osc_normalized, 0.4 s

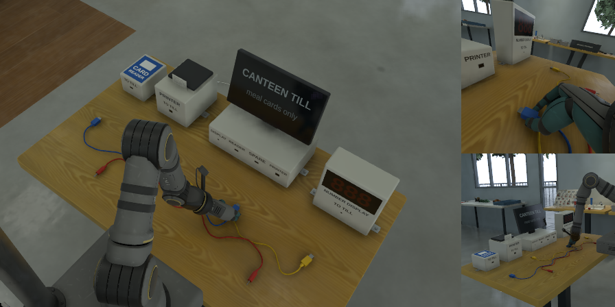R 450 6 762, 56 -2 -83, -3 -100 0, 6, tips 14 24 104, 13 50 105, 5 37 57. Base. Camera -124 -334 1913, 51 32 -80, 58 -82 4

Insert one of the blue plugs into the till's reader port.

[0.069, 0.081, 0.232, 0.000, 0.000, 0.000, 1.00, -0.006, -0.037, 0.012, -0.008, 0.042, 0.016, 0.000, 0.001, -0.010, 0.000, 0.000, 0.000]
